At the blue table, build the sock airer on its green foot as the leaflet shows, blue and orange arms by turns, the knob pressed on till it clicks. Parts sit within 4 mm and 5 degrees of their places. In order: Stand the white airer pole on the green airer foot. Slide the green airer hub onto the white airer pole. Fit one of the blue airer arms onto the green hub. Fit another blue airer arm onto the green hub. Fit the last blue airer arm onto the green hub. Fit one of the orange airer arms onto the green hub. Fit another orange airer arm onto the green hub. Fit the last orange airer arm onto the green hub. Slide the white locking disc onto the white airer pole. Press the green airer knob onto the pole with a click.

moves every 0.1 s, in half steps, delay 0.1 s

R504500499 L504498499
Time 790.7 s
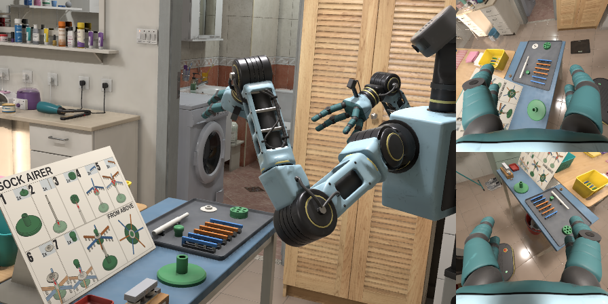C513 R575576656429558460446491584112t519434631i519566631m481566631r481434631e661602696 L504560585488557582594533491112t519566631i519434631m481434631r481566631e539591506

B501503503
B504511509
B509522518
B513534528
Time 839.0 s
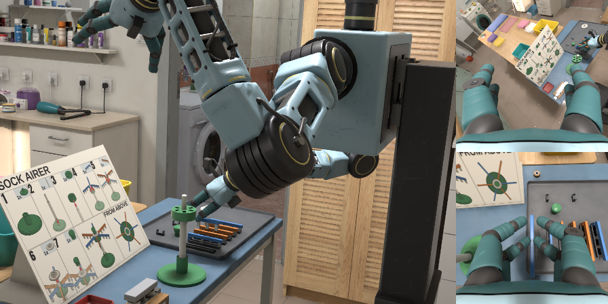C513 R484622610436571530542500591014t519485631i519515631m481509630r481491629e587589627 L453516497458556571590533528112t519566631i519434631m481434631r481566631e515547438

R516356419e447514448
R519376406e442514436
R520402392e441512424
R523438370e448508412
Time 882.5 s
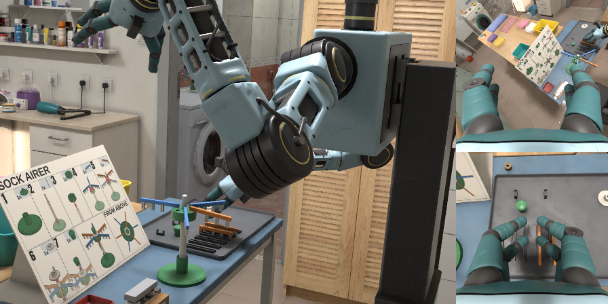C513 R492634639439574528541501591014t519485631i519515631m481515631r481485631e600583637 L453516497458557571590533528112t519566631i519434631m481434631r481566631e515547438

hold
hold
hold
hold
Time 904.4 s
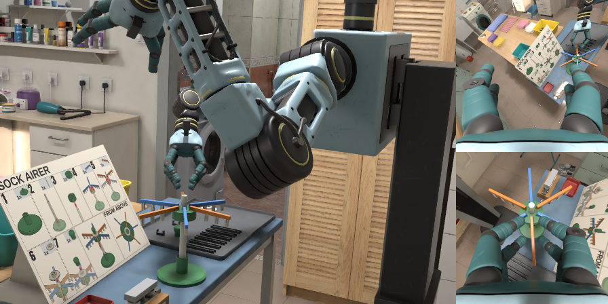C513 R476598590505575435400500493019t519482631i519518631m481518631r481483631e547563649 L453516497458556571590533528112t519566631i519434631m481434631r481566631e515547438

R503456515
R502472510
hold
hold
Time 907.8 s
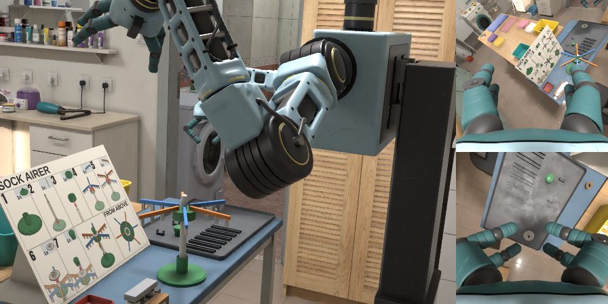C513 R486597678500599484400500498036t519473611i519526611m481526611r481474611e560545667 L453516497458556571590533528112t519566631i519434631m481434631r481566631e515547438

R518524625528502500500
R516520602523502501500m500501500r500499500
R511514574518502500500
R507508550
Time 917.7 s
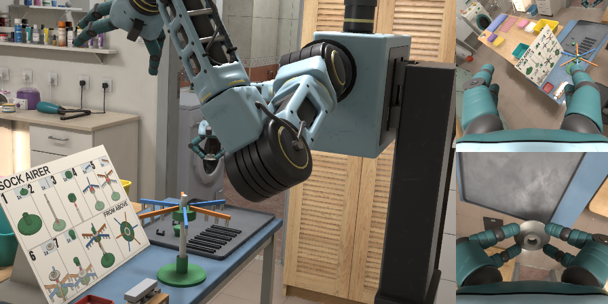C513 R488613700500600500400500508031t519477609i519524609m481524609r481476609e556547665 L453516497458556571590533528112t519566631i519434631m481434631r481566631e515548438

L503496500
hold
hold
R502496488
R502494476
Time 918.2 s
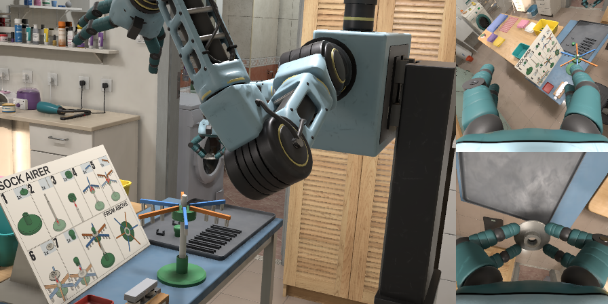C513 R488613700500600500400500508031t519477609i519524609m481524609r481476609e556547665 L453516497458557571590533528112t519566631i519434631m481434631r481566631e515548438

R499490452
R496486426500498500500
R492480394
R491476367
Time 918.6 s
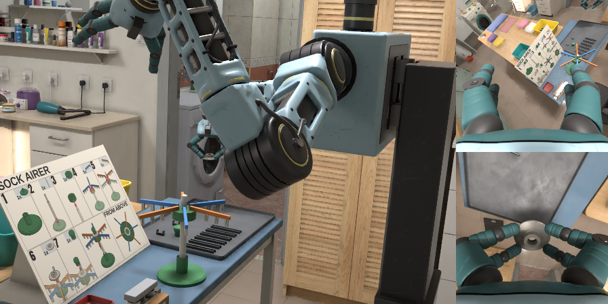C513 R487612690500600501400500508031t519477609i519524609m481524609r481476609e560548666 L453516497458557571590533527112t519566631i519434631m481434631r481566631e515547438

R488474346498496499500
R488472334
R486472329497496500500e488512490
R486470327497496500500e474512484
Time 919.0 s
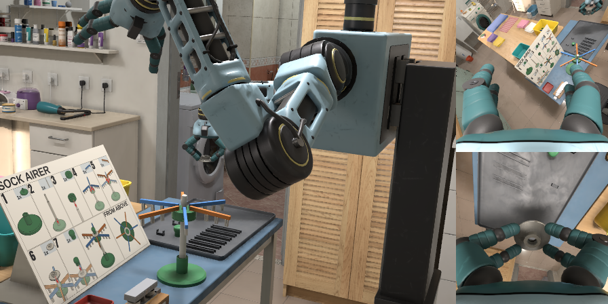C513 R485608666500600501400500506031t519477609i519524609m481524609r481476609e562551666 L453516497458557571590533528112t519566631i519434631m481434631r481566631e515547438

R486470327e461512478
R486470327498496499500
R486470327498496499500
R486472327
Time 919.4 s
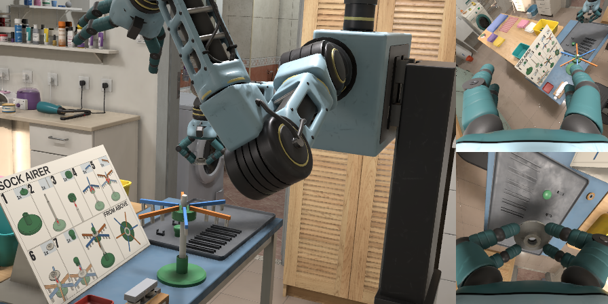C513 R482603640500600501400500504031t519477609i519524609m481524609r481476609e556553662 L453516497458557571590533528112t519566631i519434631m481434631r481566631e515547438

R486474327497496500500
R488480328
R488488328499496502500
R488494331499496502500
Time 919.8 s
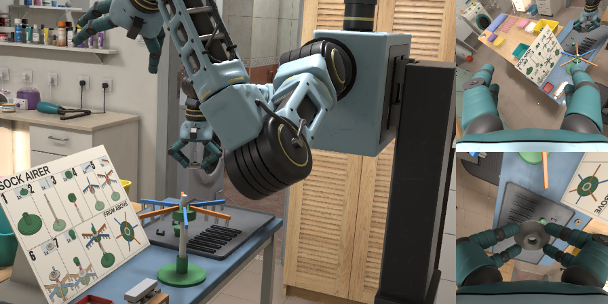C513 R480600613500600501400500502031t519477609i519524609m481524609r481476609e545556652 L453516497458557571590533528112t519566631i519434631m481434631r481566631e515547438

R489500339e429510414
R490504353499496502500
R493506384
R496504418
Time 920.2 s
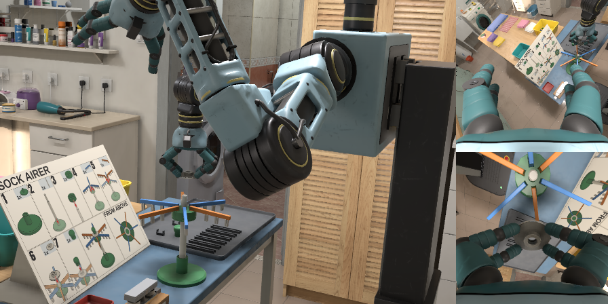C513 R477601590500600501400500500031t519477609i519524609m481524609r481476609e534558639 L453516497458557571590533528112t519566631i519434631m481434631r481566631e515547438

R499500455
R502500478
Rt500504498i500496499r500504499
hold
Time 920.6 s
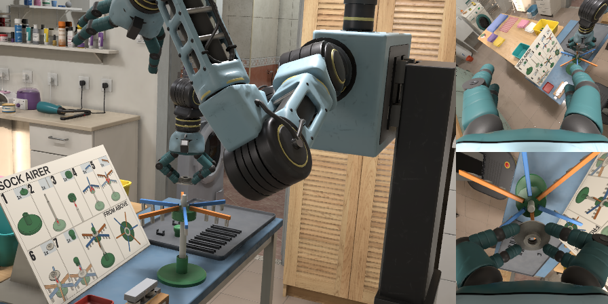C513 R477601584499600501400499500031t519477609i519524609m481524609r481476609e532558636 L453516497458557571590533528112t519566631i519434631m481434631r481566631e515547438

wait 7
R503498503
hold
hold
R503498503
hold
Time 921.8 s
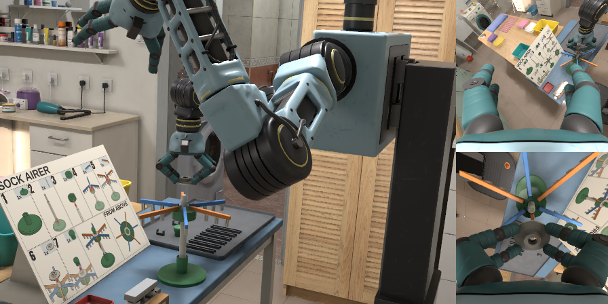C513 R477601584499600500400499500031t519477609i519524609m481524609r481476609e532558636 L453516497458556571590533528112t519566631i519434631m481434631r481566631e515547438

hold
R502502494
R504504485
R504508470
R505512457500498500500
R503516456
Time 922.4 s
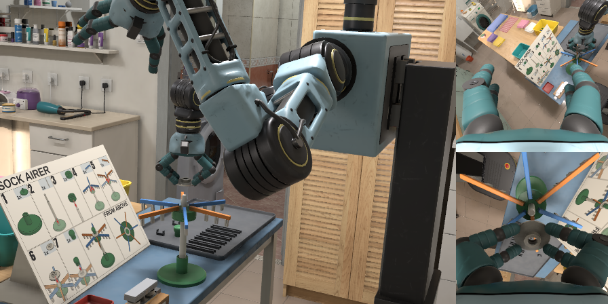C513 R477602581499600500400499500031t519477609i519524609m481524609r481476609e531558633 L453516497458557571590533528112t519566631i519434631m481434631r481566631e515547438

R503518466
R504520480
R504522493
R504528498
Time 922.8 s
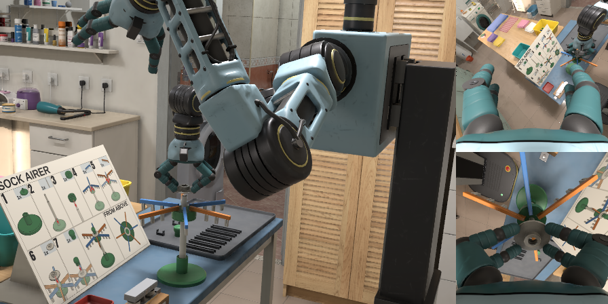C513 R477605576500600501400500499031t519477609i519524609m481524609r481476609e531560630 L453516497458556571590533528112t519566631i519434631m481434631r481566631e515547438

R504534501
R503534500
R503530500
R503520500
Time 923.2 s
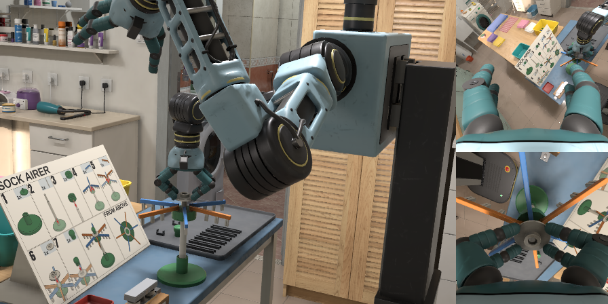C513 R477610576500600500400500499031t519477609i519524609m481524609r481476609e531561629 L453516497458557571590533528112t519566631i519434631m481434631r481566631e515547438

hold
hold
R503500503
hold
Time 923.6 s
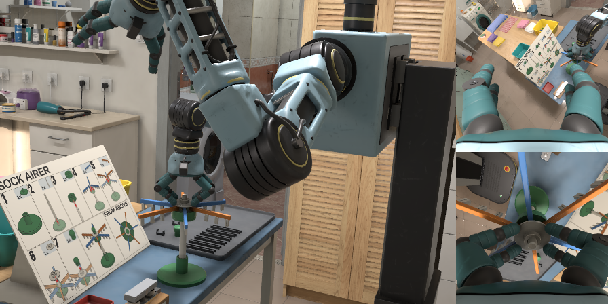C513 R477612575499600500400499499031t519477609i519524609m481524609r481476609e532562629 L453516497458556571590533528112t519566631i519434631m481434631r481566631e515547438

hold
Rm500494497r500503500
Rt500503499i500497500m500496498r500502500
Rt500501500i500499500m500499500r500501500
Rt500499500i500501500m500501500r500499500
Rt500497500i500502501m500502501r500498501
Rt500497501i500503502m500503502r500497502
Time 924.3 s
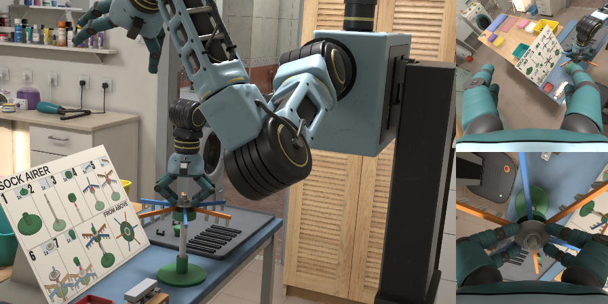C513 R477612576499600500400499499032t519477609i519524609m481525610r481476609e532562629 L453516497458556571590533528112t519566631i519434631m481434631r481566631e515547438

hold
hold
hold
hold
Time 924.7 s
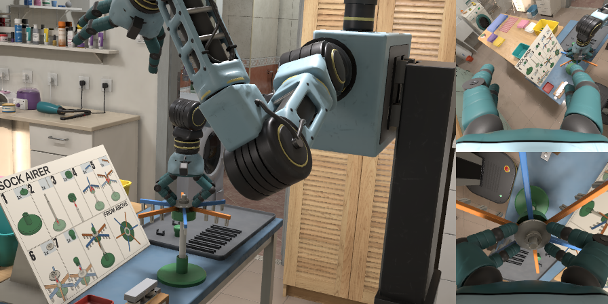C513 R477612576499600500400499499036t519474610i519527611m481527612r481473611e532562629 L453516497458556571590533528112t519566631i519434631m481434631r481566631e515547438

hold
R502484501
R502470507
R500456528500504500500t500499501
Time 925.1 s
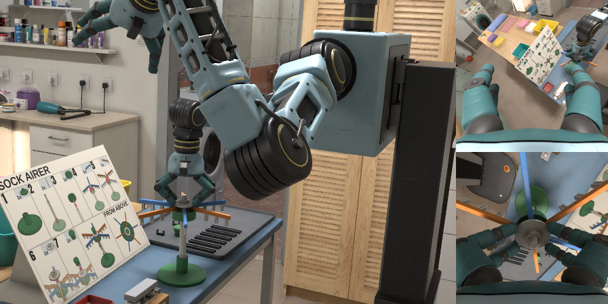C513 R477610576499600500400499499036t519474610i519527611m481527612r481473611e532561630 L453516497458556571590533528112t519566631i519434631m481434631r481566631e515547438

R497454560500510500500
R491464604498516499500
R485480642498522499500e532480577
R484500662500524497500
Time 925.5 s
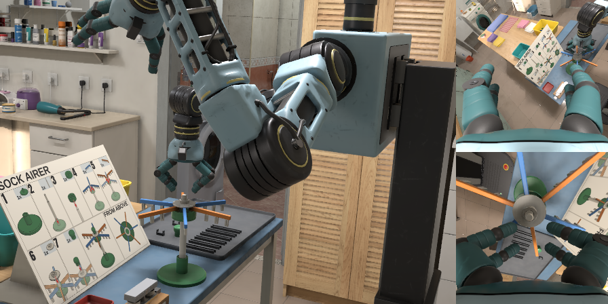C513 R476605588500600500400500506037t519473611i519527611m481527612r481473611e534559637 L453516497458556571590533528112t519566631i519434631m481434631r481566631e515547438

R485518665501526498500
R485540655500526500500
R486560645502526501500
R486584632502526501500
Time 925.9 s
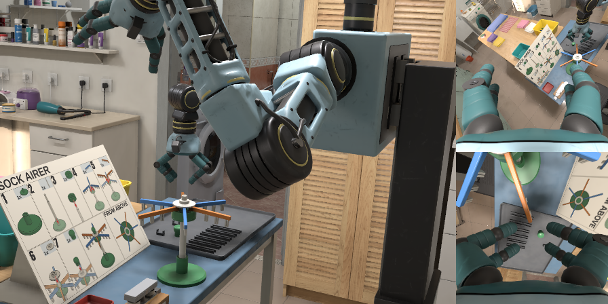C513 R473609612500600499402500520037t519473611i519527611m481527612r481473611e541558647 L453516497458556571590533528112t519566631i519434631m481434631r481566631e515547438

R489604622502526501500
R491622607502526501500
R493628596502526501500
R496622580502522501500
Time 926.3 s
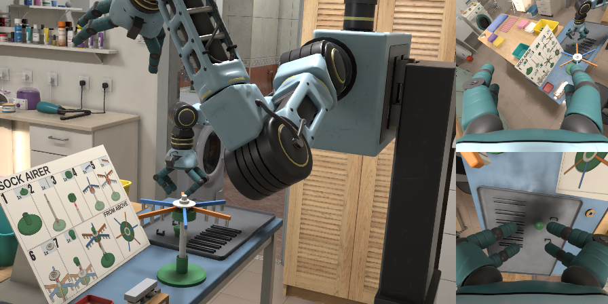C513 R471626630501600499406501533037t519473611i519527611m481527612r481473611e544561648 L453516497458557571590533528112t519566631i519434631m481434631r481566631e515547438

R497606563502518501500
R500578544502512501500
R501554530502508501500
R501530517
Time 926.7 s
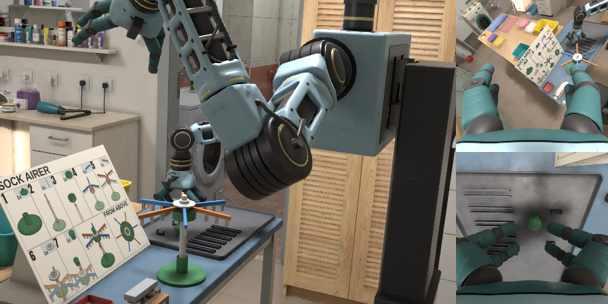C513 R470641639501600500409501541037t519473611i519527611m481527612r481473611e543564644 L453516497458557571590533528112t519566631i519434631m481434631r481566631e515547438

hold
hold
hold
R503500500
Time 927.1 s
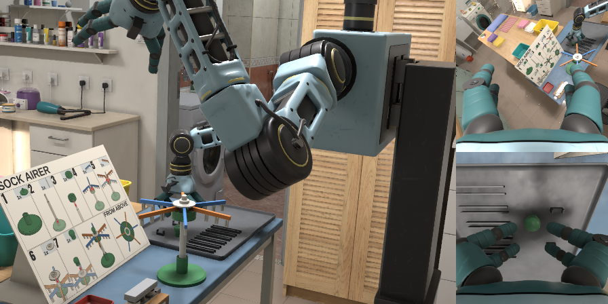C513 R470643639501600500409501542037t519473611i519527611m481527612r481473611e543564643 L453516497458556571590533528112t519566631i519434631m481434631r481566631e515547438

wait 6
R502510501t500503498i500497498m500497498r500503498
R500522500500502503500
R501536498t500503498i500497498r500503498
R501542498t500500499i500500499m500500499r500500499
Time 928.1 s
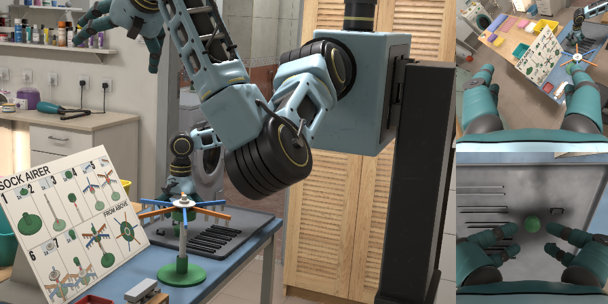C513 R470645639500600500409500542033t519476609i519525610m481525610r481475610e542565642 L453516497458557571590533528112t519566631i519434631m481434631r481566631e515547438

R501544498t500502499i500496498m500496498r500504498
R502542501t500501500i500499500m500498499r500501500
R503532500t500502499i500497499m500498499r500503499
R503522500t500500501i500500501r500499501
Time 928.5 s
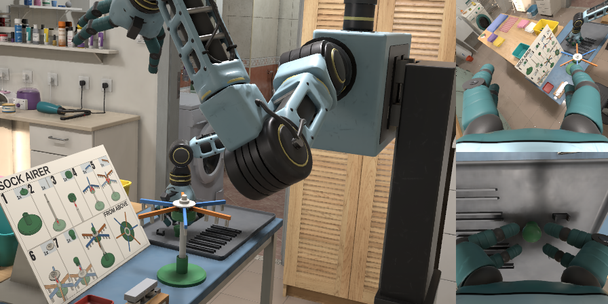C513 R470651639500600500409500542029t519477609i519523608m481523609r481478608e540566637 L453516497458557571590533528112t519566631i519434631m481434631r481566631e515547438

R504512501
hold
Ri500501500
hold
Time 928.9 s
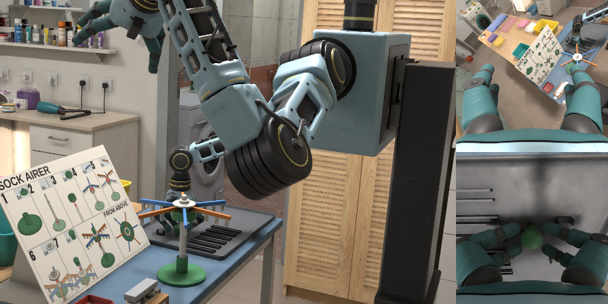C513 R470654639500600500409500542030t519477609i519523609m481523609r481477609e540566636 L453516497458557571590533528112t519566631i519434631m481434631r481566631e515547438

hold
Rt500505500i500495500m500495501r500505500
hold
Rt500505499i500495500m500495500r500505500
Rt500505500i500495500m500495500r500505500
